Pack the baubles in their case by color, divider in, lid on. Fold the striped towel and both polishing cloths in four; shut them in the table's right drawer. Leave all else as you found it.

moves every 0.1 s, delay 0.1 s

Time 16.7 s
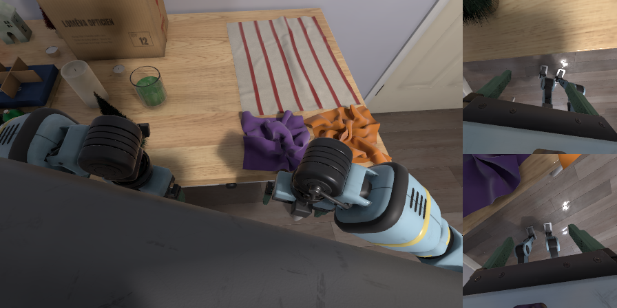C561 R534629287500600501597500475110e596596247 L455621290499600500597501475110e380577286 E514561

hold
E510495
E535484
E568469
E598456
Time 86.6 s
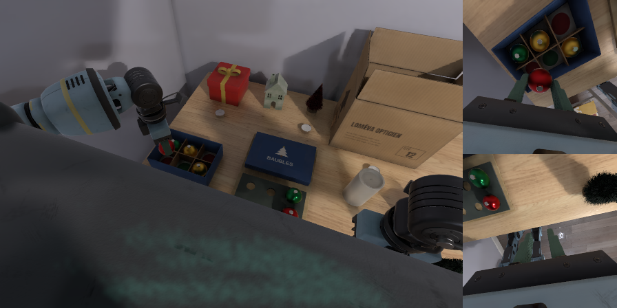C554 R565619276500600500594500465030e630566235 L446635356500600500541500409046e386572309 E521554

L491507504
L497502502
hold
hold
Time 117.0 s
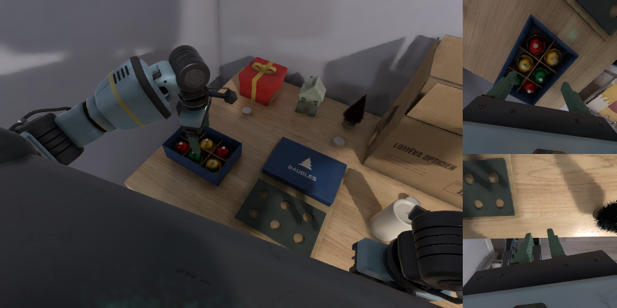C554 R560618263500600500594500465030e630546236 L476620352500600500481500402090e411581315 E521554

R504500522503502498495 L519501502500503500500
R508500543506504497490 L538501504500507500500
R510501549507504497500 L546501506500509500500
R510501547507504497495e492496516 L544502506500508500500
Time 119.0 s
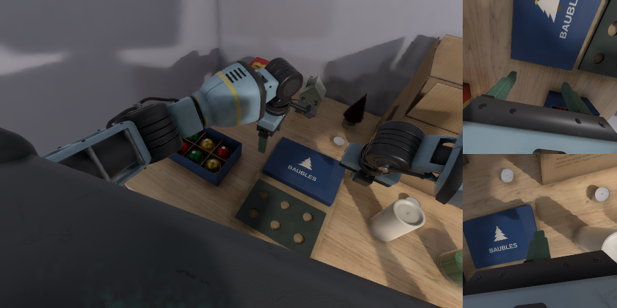C554 R580628326519594529584500446000e617550255 L527632359500600500446500416090e462576318 E521554

R503512505 L502507500
hold
R500500500
hold
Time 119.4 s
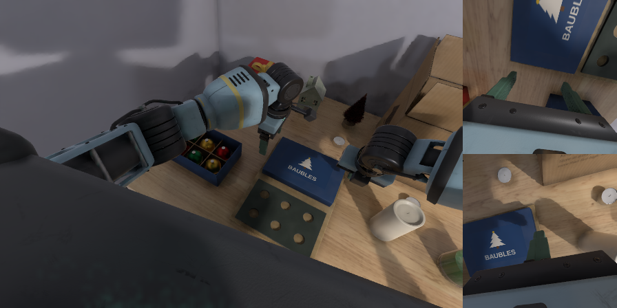C554 R581631327519594529584500446000e616552256 L527634359500600500446500416090e463576317 E521554

R500502500 L499502500
R500508498 L500508499
R500516496 L500516498
R500519495 L501518497
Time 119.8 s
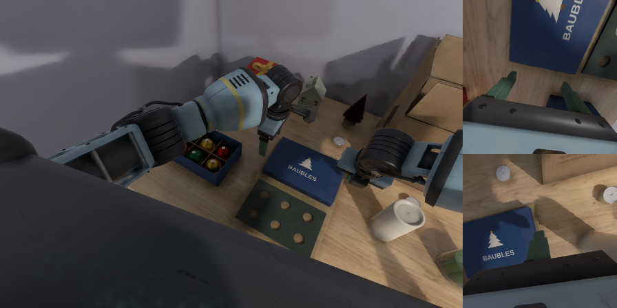C554 R581635326519594529584500446000e616554256 L527638358500600500446500416090e463577316 E521554

R500518496500499500500 L500517497500499500500
R500515497 L500514499
R500513498 L500513499
R500511499 L501512499
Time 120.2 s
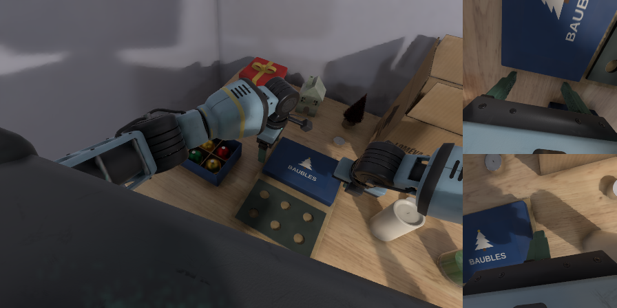C554 R581642325518594529585500447000e615558255 L527644358500600500447500415090e464580315 E521554

R500510500 L501511499
R499508500 L501509499
R499506500 L501506500
R500503501 L501503500
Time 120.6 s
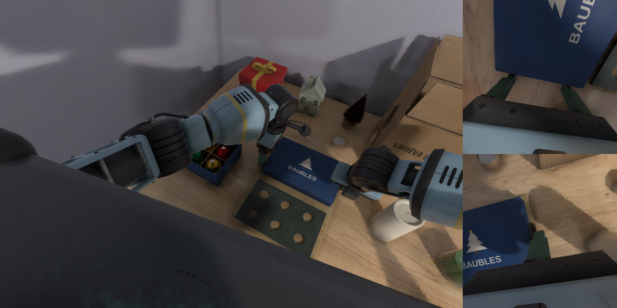C554 R581645325518594529585500447000e614560256 L528648357500600500447500415090e466580313 E521554

R499501501
R498500501 L501500499
R498500501 L502500498
R498500502 L503500498
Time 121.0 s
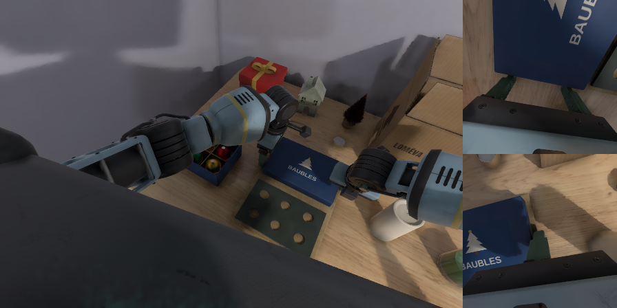C554 R580646325518594529585500447000e614560256 L528649357500600500447500415090e466581313 E521554

R497500502 L503500499
R497499502 L503500499
R497499502 L503500498
L503500498500500500500
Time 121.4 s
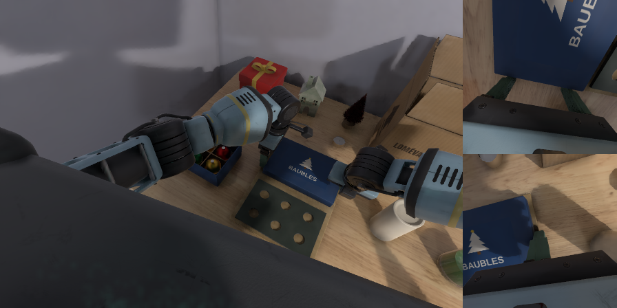C554 R580646326519594529584499447000e613560257 L529649357500600500447500415090e467580313 E521554

hold
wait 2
R497495502 L503496498
R497491502 L503491498
R497488502 L503488498
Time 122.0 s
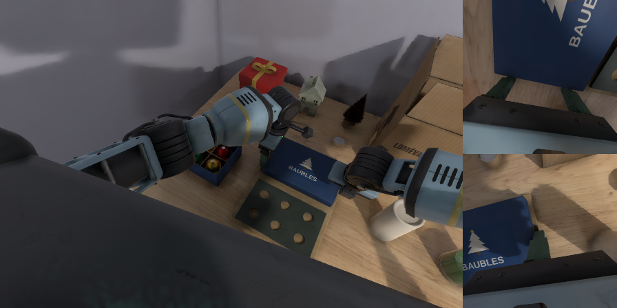C554 R580645326519594529584499446000e613559257 L529648357499600500447500415090e467580313 E521555

R496487501 L503488497
R496487501 L503487498
R496486502 L503486498
R494485503 L501485498
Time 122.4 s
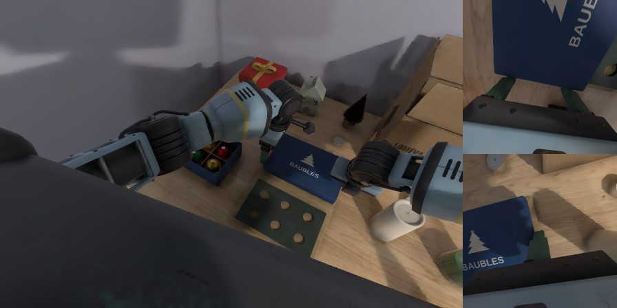C554 R580640326519594529584499446000e615556257 L529642357499600501447500415090e465579315 E521554

R491483503 L497484499
R486481503 L492482500
R481481504 L488481500
R479484505e491491511 L485484501
